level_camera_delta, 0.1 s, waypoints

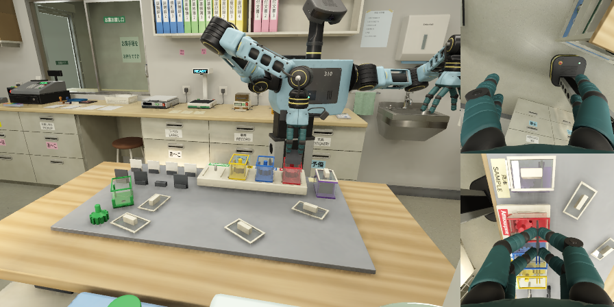R 208 271 803, 0 100 0, -19 0 -98, 0, tips 19 -7 131, 19 8 132, -19 8 130, -19 -7 131. L 797 172 985, 0 100 0, -99 0 -15, 112, tips 19 66 131, 19 -66 131, -19 -66 131, -19 66 131. Base. Camera 1281, 0 34 94, 100 0 0

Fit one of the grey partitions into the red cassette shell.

R501511500500499500500t500511495i500482491m500486493r500516492 L500500500500500500500 B500500500
